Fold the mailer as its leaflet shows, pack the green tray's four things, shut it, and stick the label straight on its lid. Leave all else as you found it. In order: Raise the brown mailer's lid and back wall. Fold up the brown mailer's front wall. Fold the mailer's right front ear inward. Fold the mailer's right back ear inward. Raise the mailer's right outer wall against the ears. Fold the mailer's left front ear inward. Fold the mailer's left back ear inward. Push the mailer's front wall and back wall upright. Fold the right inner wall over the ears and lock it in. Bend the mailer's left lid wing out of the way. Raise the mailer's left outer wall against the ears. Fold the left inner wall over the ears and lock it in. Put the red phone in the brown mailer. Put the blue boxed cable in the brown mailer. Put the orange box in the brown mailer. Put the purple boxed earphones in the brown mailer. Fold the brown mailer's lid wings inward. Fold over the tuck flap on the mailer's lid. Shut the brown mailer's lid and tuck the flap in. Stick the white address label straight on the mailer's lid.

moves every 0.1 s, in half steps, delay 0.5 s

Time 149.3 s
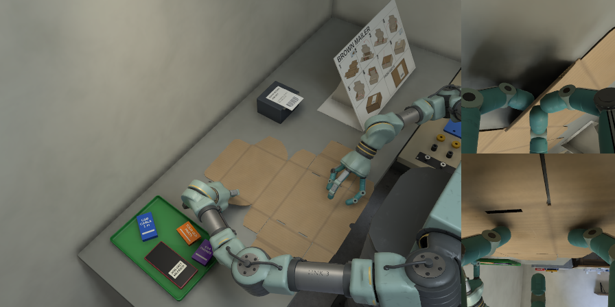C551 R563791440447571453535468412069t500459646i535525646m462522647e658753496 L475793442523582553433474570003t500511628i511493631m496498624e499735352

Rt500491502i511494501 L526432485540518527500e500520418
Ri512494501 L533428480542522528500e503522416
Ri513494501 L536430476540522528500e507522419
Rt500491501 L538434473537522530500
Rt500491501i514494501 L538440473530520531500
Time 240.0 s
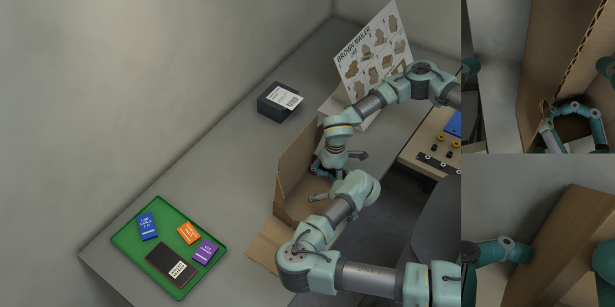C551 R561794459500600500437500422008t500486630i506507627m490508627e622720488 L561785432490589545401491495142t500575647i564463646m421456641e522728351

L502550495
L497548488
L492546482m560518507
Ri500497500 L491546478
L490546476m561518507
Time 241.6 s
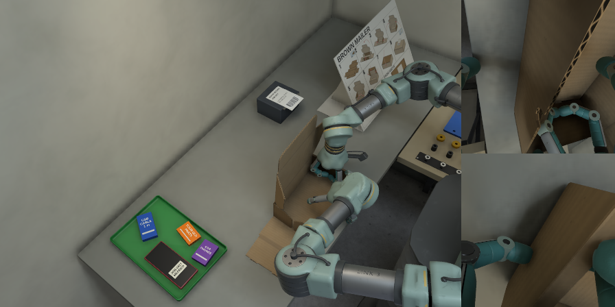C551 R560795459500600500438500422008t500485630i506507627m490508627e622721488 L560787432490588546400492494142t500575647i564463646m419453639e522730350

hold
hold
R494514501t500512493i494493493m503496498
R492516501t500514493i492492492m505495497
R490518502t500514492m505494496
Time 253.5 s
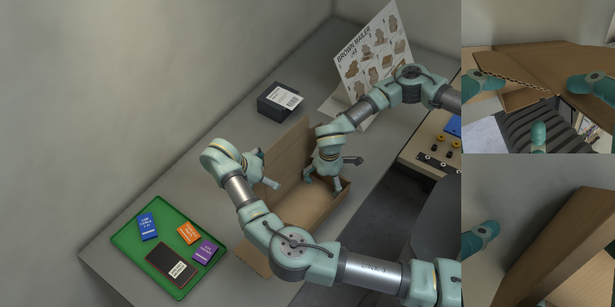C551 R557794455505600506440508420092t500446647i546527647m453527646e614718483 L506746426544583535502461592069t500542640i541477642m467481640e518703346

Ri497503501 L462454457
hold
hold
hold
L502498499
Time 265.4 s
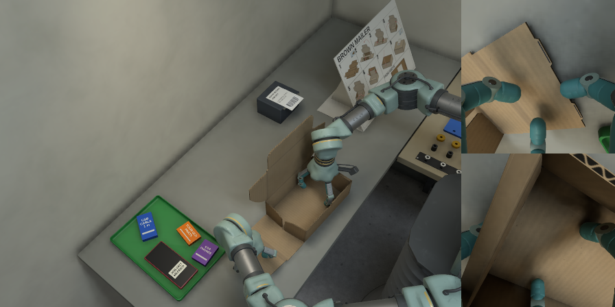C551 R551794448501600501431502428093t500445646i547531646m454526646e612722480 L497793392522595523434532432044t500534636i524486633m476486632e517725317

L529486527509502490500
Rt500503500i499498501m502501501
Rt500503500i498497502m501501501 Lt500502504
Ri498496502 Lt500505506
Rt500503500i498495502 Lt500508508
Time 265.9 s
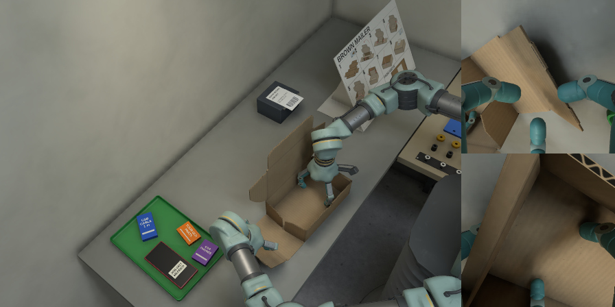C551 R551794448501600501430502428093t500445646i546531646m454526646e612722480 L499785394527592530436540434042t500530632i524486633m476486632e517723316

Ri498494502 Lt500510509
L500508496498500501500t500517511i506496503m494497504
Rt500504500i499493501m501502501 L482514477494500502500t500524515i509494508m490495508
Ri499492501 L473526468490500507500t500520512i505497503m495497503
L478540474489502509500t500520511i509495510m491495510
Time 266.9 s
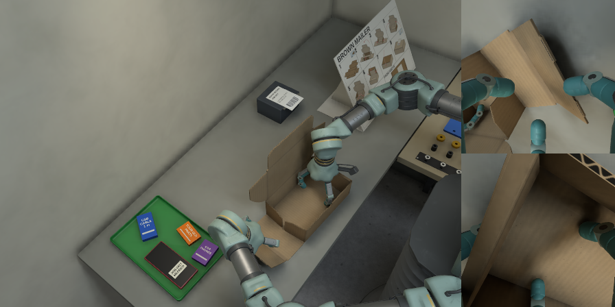C551 R551794448501600501430501429093t500445646i547530647m454526646e612722480 L500783395530590531437543435060t500541640i531482638m468482638e517723315

Ri498491501m499503501 L542494543523500477500
L538494538518500481500
L533496532512500488500
Rt500504499i497494500 L526492526t500504500i503499500m497498500
Rm499503500 L522480521505500496500t500505500
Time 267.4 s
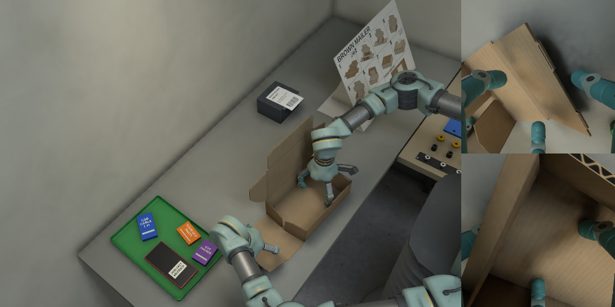C551 R551794448501600501430501429092t500446647i547528647m454526647e612722480 L500790395530590531437543435076t500547646i539477646m460477646e517726316

Ri497495500 L518464516504500494500
Rm498503500 L514450513508500492500t500502500
L514440513508500492500
Ri496496501 L515438515509500492500t500499500
L519438518509500492500
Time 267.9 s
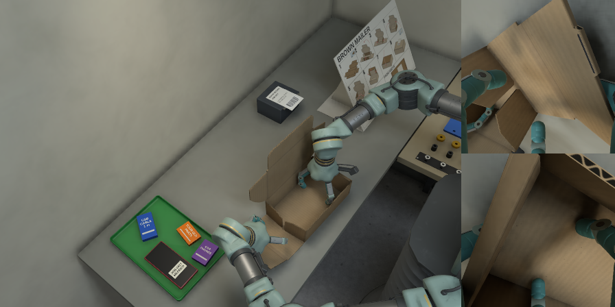C551 R552794448501600501430501429091t500446647i548525647m454527647e612722480 L507788402539583541442556441077t500547646i540477647m459477647e518731317

L522440521509500492500t500497500
Ri496496501 L514466513511500489500t500498500i501499500m499499500
Ri496497502 L492518492512500486500t500497500
L476562475515500485500
Rt500504500m499503502 L476580475516500482500
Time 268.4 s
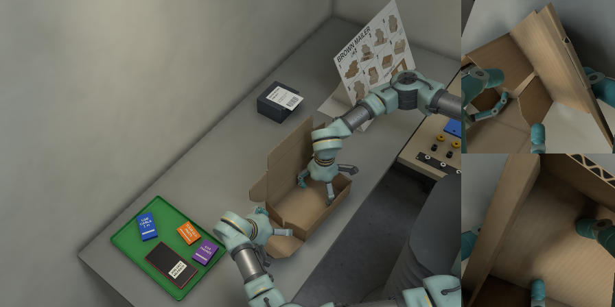C551 R552794448501600501430502429091t500446646i547525646m454527646e612722480 L510780405543579544445561443085t500553646i543476647m457475647e518728317

L490566487519500483500t500497501
R506522499505500496500i496497501 L507538506517500484500
R507522501i496498501 L514516513514498487500t500499500
Rm498503501 Lt500501500
Lt500501499
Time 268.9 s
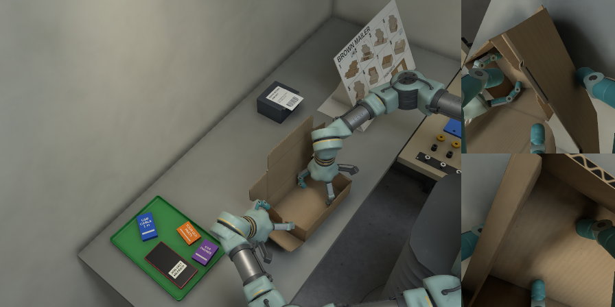C551 R552794448501600501430501428091t500446646i547526646m453527646e612722480 L511777406549572550450570448086t500552646i543475647m456475647e518730316

hold
Ri496499501 Lt500501500
Lt500501500
Ri495499501 L503498503t500504500i503498500m497499500
Rt500503500 L509484505503502497500t500507500i505497500m495497500
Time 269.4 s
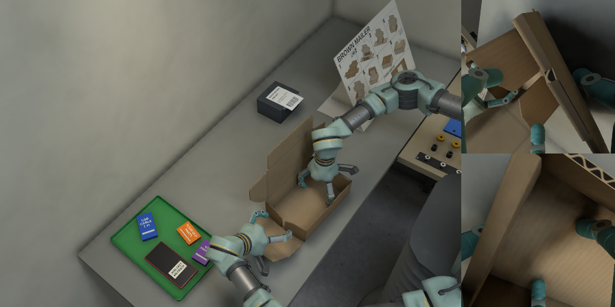C551 R552794448501600501430501428091t500447646i547526647m453527647e612722480 L511785406555561557458579456084t500550647i543475647m456475647e521738317

Rm498502500 L515464509508502492500t500505500i503498500m497498500
L521446508517500484500t500511500i508495500m492495500
Ri495499501 L522436506523500477500t500506500i504498500m497498500
L525434502531500470500t500514499i510494500m490495500
Ri495500501 L528434504533500466500t500504499i503499499m497499499
L528442504535500465500t500510499i509495500m491495500
L528450504537500465500t500502500i502499500m498499500
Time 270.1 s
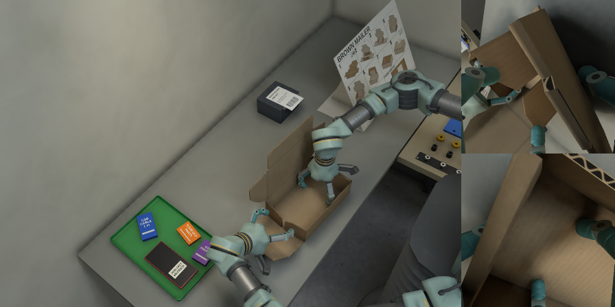C551 R552794448501600501430501428091t500447647i547526647m453527647e612722480 L512783406557559558459581458094t500557647i547473647m453473647e521738317

L524460501535500465500t500508499i509495500m491495500
Rt500502500m499501501 L522470501535500465500t500504500i502499500m498499500
L518478501532500467500t500508499i508495499m491495499
Rm499501502 L515488505529500470500t500500502i502498500m498498500
Ri496501501 L507498506524500475500t500497502i504497500m496497500
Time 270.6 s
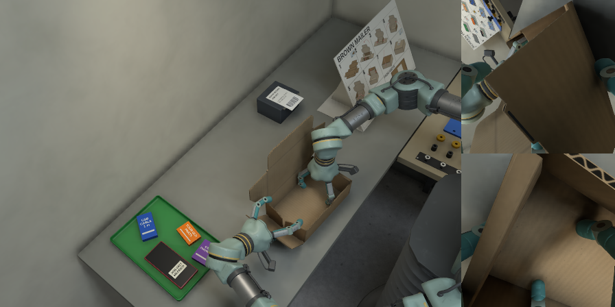C551 R552794448501600501430502428091t500447647i547526646m453527646e612722480 L517770407565535567475594475118t500573645i555468647m445468647e522741314

L498510510520500481500t500487503i497502500m503502500
Rm500501501 L491516510t500488503i496503501m504503501
L492518512t500485503i490506502m510506502
L494520511t500485503i486508503m515508503
L497520514498500501500t500487502i487508502m513507502
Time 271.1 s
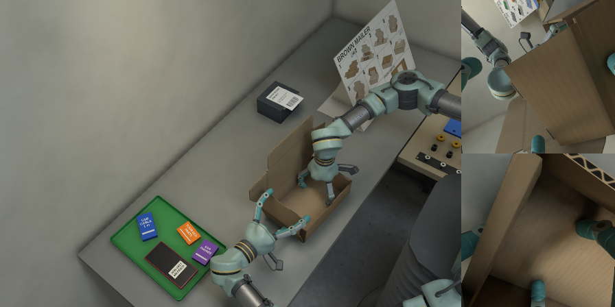C551 R552794448501600501430502428091t500446647i547526646m453527646e612722480 L520763407570504572497600497140t500585644i564463647m435463647e526749314

L500516520492500508500t500488502i488507501m512507501
Ri496502501 L504514524487500514500t500491500i493504499m507504499
L507512527479500522500t500491500i492505499m508505499
L509512527474500526500t500491499i493504498m507504498
L511510526470500532500t500487498i488506497m511507497
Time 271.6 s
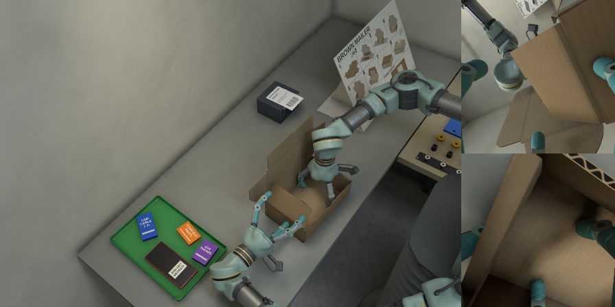C551 R552794448501600501430502428091t500446647i547526646m453527647e612722480 L519766408569492572505600505117t500570647i556468649m444468649e528753320

L511506526467500534500t500486497i488506496m511507496
Ri496502501 L512504523465500536500t500484497i487508496m513508496
L510504519464500537500t500498500i504498500m497498500
Rt500502501i496503502 L510504519464500537500t500499500i507496501
L512510519463500540500t500499497i506497498m494496498
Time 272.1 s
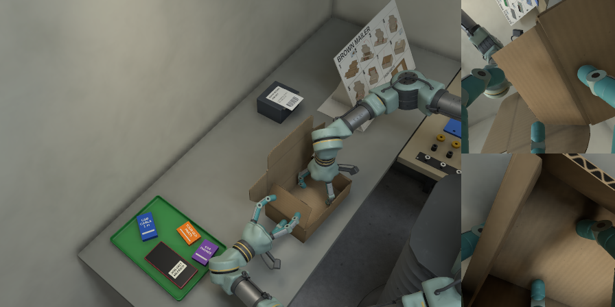C551 R552794448501600501430502428091t500446647i547526646m453527646e612722480 L519770412570506571496600495084t500555648i542476648m459476648e526750321

L512516519461500541500t500495499i497502499m502501499
L514518518460500539500t500490498i489506497m510506497
Rt500501499 L510516513469500530500t500489498i487507496m512509496
Lt500497499i495503498m505504498
Ri496503501m501500501 Li501500500m499501500
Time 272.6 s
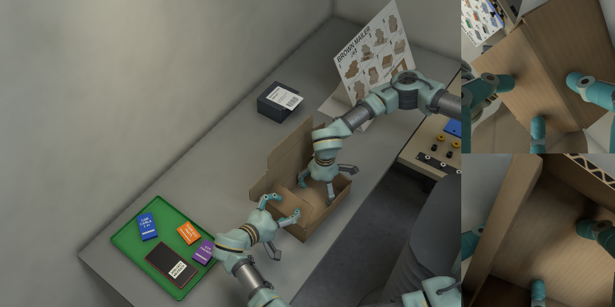C551 R552794448501600501430502428092t500446647i547527646m453527646e612722480 L520772416565539566473592472065t500543646i534480646m467481645e522742319

Lt500500499i503499500m497500500
hold
Li502500500
L504504505493500505500t500499499i501500500m498500500
L508512509483500516500t500499498i501501499m499501499
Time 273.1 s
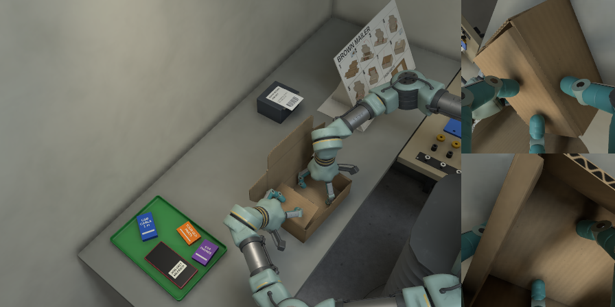C551 R552794448501600501430502428092t500446647i546527647m453527647e612722480 L522775418552566554454575453048t500535643i526484642m474484641e519733322

Rt500501500 L512518512470500528500
L513524514463500535500t500499499i500501499
L512528512460500539500t500499499i500501499m500501499
Rm502500501 L509530511459500541500
Ri497504500 L507530510459500541500t500499499i500501499m500501499
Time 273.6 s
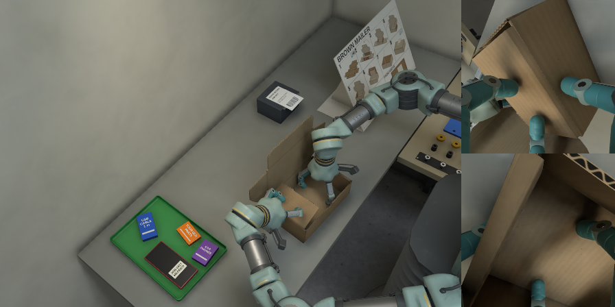C551 R552794448501600501430502428092t500446647i546527647m453527647e612722480 L522776418551568552452573451050t500535642i527483641m473483641e519733322

L505530507459500541500t500499499i500501499m500501499
Rm502499501 L502530504458500540500t500498498i499501498m500501498
L500528500460500539500m501501498
L497524497463500535500t500497498i498502498m502501498
Ri496503501 L493524494471500530500t500497497i497502497m503502497
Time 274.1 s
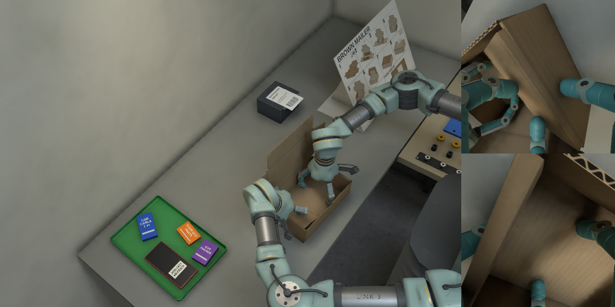C551 R552794448501600501431502428092t500446647i547527647m453527647e612722480 L523781420532589533438546436048t500534640i527484639m474484639e517725330

L491522493479500522500t500496497i496503497m504502497
Ri496503502m501498502 L487520490t500496497i496503496m504503496
R509504505505502491500 L489516489t500492494i492505493m507505493
R517472514510502487500 L489516489t500488494i488508492m512508493
R522434521513502486500t500499500m502497501 L491514489t500492496i491508495m509507495
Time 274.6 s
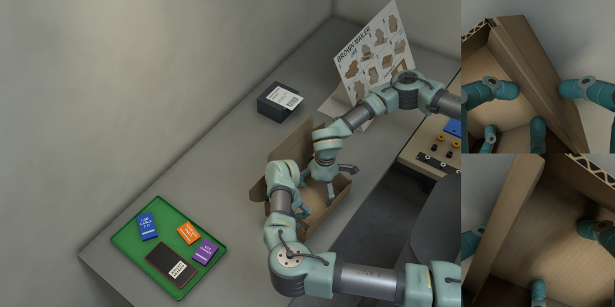C551 R552794448501600501431502428092t500446647i547527646m453528646e612722480 L523787419507599507430510429044t500532637i525485636m475485636e518717345

R519396518511500489500t500499500i499499500 L493512490t500493498i491508496m509507496
R516376506i502497499m500500499 L501512493
R514378492i503497499 Lm505506497
R517396478502490504500t500492500i510502499m492505499 L503512497t500494498m505506497
R521420458501468517500t500484500i516508499m485509499 L503512497
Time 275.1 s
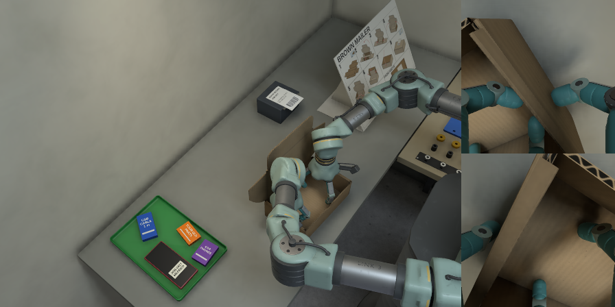C551 R553793450504600503430505428091t500447647i544530648m453528648e612721480 L521790418500600500430500429028t500523630i517487630m483487630e519716349

R529446440502446530500t500482500i517510499m483510499
R534468422503432538500t500487500i512507500
R533482414502428540500t500492500
R527490410502426540500
R511500417504430535500t500499500m499501500
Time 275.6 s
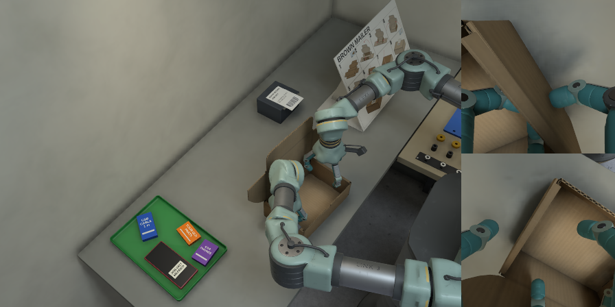C551 R556771450506600507432509427098t500442647i549529647m451528647e612705482 L520792418499600500430500428019t500520630i512490628m488490629e519716349

R488510427513438525500t500501500
R465518439520448517500 L504506498499500498500
R447526447526454511500
R440528456523462508500
R444532461515476505500
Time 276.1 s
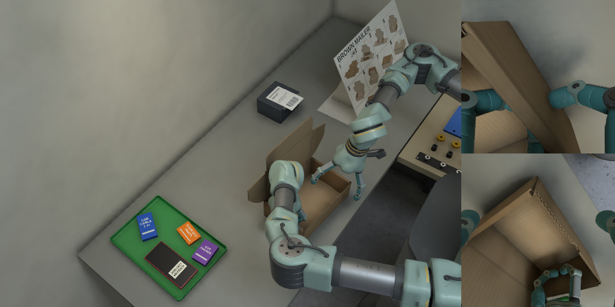C551 R561766435477597505471498404133t500424647i564538647m436537646e617703486 L520792417499600500430500429017t500520629i511490628m489490628e519716349

R451532466508488503500
R461532469
R469526474
R480516483
hold
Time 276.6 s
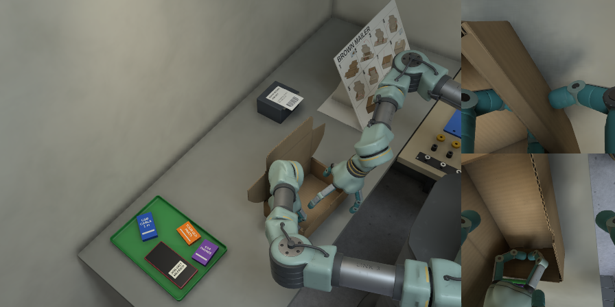C551 R552770423465593508505510401133t500425647i564538647m435537646e609704479 L520792417499600500430499428016t500520629i511491628m489490628e519716349

hold
hold
hold
hold
hold
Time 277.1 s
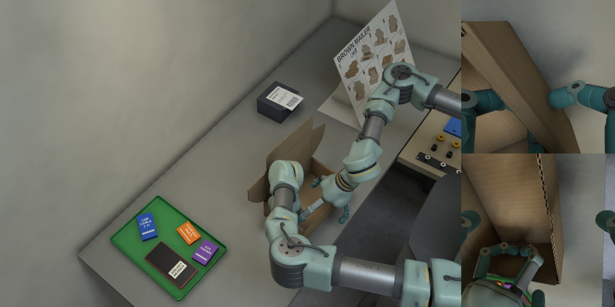C551 R545776418464593509508513401133t500425647i564538647m435537646e602708472 L520792417499600500430499428016t500520629i511491628m489491628e519716349

R504496500
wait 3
R499506498
R498516494500502500500
R498524494
R501524497
R503524503
R507524506e503516503
R509524507e503512503
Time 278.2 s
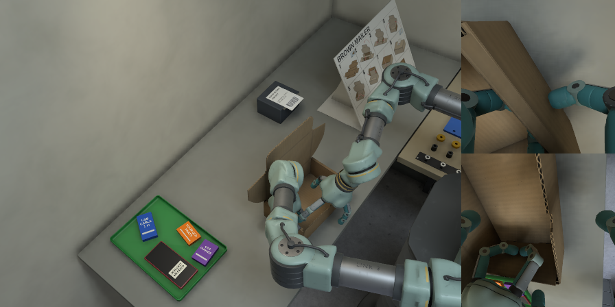C551 R545776418464593509508512401133t500425647i564538647m435537646e602708472 L520792417499600500430499428016t500520629i511491628m490491628e519716349

R510528509m502499501e503514503
R510532509m505498502e503518501
R508534509m508497503e503520501
R508534509m512496505e502522499
R508532508m516494506 Lt500493499i497504499m503504499
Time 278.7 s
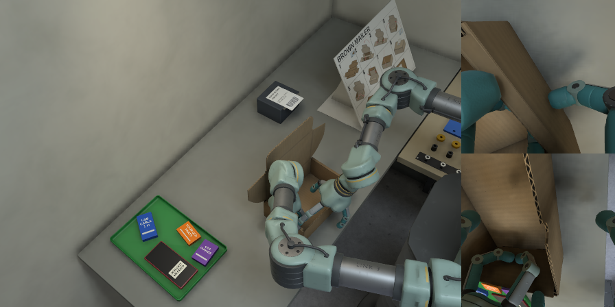C551 R545781418463593509507512401135t500425647i564538647m432539645e601711471 L520792417499600500430499428016t500520629i511491627m490491628e519717349

R508530508m520492508
R507530506m524490509 Lm503504499
Rm528489510 Lt500493498
Rm532487510
Rm536486510
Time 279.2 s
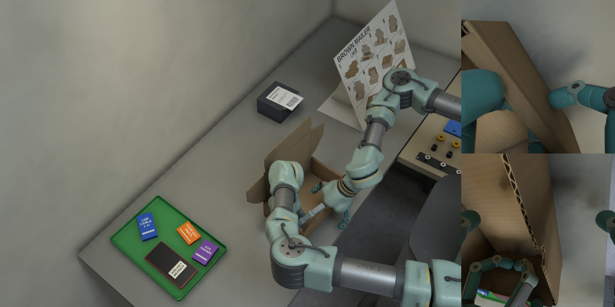C551 R546784419460591507507510401142t500425647i564538647m422543641e604714474 L520792417499600500430499428015t500520629i510492627m490492627e519717349

Rm539485510
Rm541484510
Rm543483509
R506528504m545483509 L505508502t500492497i495505496m504505496
R508534508m547482508 L503512503m505505496
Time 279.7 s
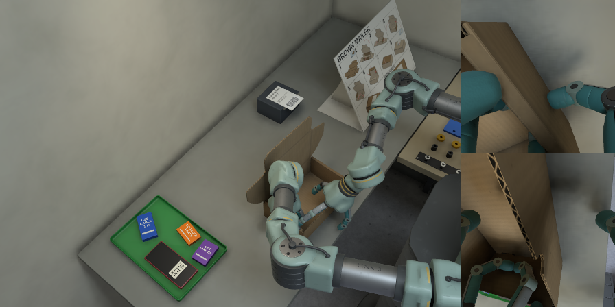C551 R547785419458591505507509401142t500425647i564538647m420543640e606716475 L520792417499600500430499428012t500519630i509493628m491493628e519717349

R510540509m548481507 L503516503t500490496i493506495m507506495
R511544511m550481507 L504518505i495505497
R513546510m552480506 L504520505t500490497m504505497
Rm553480506
R511544511m554480506
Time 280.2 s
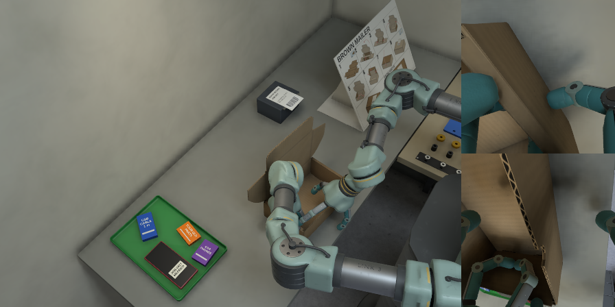C551 R546784419457590505507509401141t500425647i564538647m424542642e606717475 L520793417499600500430499428011t500518630i508493628m492493628e519717349

hold
Rm555481506
hold
hold
Rm556481506 L503504503t500495498i498502499m502502499
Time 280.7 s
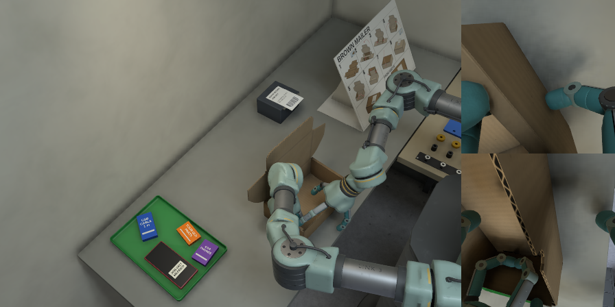C551 R546785419455589503507507401141t500426647i564538647m423542642e607718476 L519794417499600500430499428006t500517630i507495627m493495627e519718349

L503498501t500499500i499500500m501500500
Rm556481506 L501488502t500502500i501499500m499499500
L499480503t500503500i503499500m497499500
Rm556481506 L499478503502498499500t500504500i504498500m496498500
Lt500504501i507497502m492496502
R513540505 L500492500500498500500t500505501i510496504m490495503
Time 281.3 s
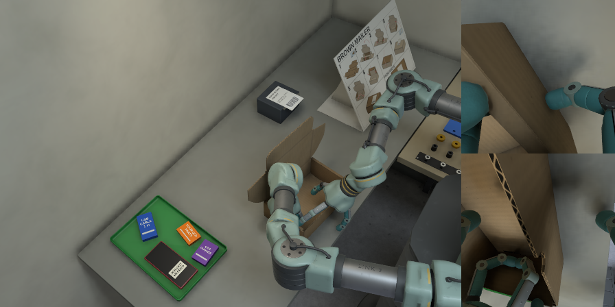C551 R546785419454589503507507400142t500426647i564538647m424543642e608719477 L519794417499600500430499428006t500517630i507495627m493495627e519718350

Lt500502501i511495505m489495504
Rm556479506 Lt500500501i511496505m494498503
Li509497504
Li502500502m499501502
Li497501499
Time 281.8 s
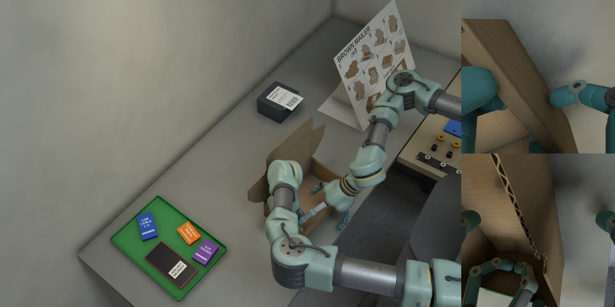C551 R546785420454589503507507400142t500426647i564538647m423545642e608719477 L519792418500600500431500428018t500522631i512491628m488491629e519717349

L495500498
Li497501499
Lm500502500
hold
hold
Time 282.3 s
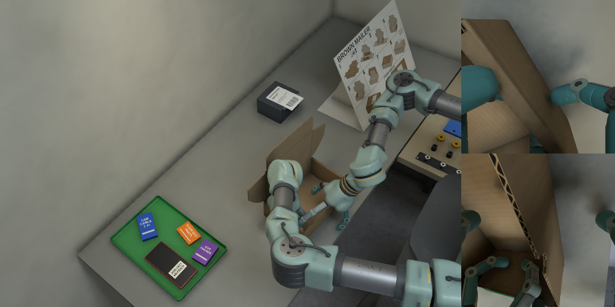C551 R546785420454589503506507400142t500426647i564538647m424545642e608719477 L519792417500600500431499428033t500523632i524487634m480488632e519717349

Rm555479506
hold
R513540505515502474500
R513540505515502470500
R514542507516502467500 L499500498500502500500
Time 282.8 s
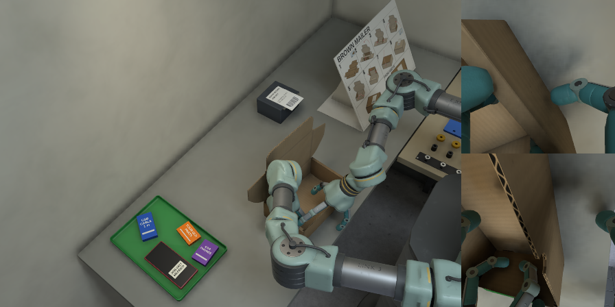C551 R546785420454589503506507400142t500426647i564538647m424545642e608719477 L519792417500600500431500428030t500523632i520488633m480488633e519717349

R514542507517502464500m556478506 L501500497500504500500m501502499
R514544507517502464500 L500500496i498501499m502502499
R514548507 Lt500497499i495503498m505503497
R514550507 L498500496t500495498i493504496m508504496
L497502497t500494497i493505496m508505495
Lt500497498i495503497m505503497
L497504499t500498499i497502498m504503498
